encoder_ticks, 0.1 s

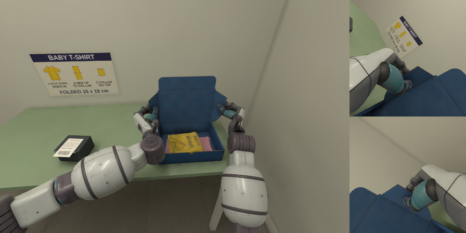R joints 45 -2 12 107 -1 -32 85, 872 -302 984, 90 44 0, 44 -90 0, 0, tips 22 50 152, 30 70 154, 5 71 153. L joints 80 31 -71 103 148 76 -5, 875 42 981, 89 -45 -1, -45 -89 -1, 0, tips 22 -52 151, 30 -70 154, 6 -71 154. Torso joints 412. Base. Head -5 35. Camera 232 -7 1381, 82 -7 -57, -9 -100 0
2556,2028,2181,3266,2042,1686,3020,0,22,50,152,30,70,154,5,71,153,2957,2398,1238,3223,3734,2915,1996,0,22,-52,151,30,-70,154,6,-71,154,412,0,0,2048,1991,2445

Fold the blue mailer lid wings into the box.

2557,1972,2185,3274,1907,1692,3080,0,23,57,150,30,61,150,6,67,152,2952,2361,1241,3209,3713,2986,1986,0,23,-59,149,30,-58,149,6,-65,151,413,0,0,2048,1990,2445
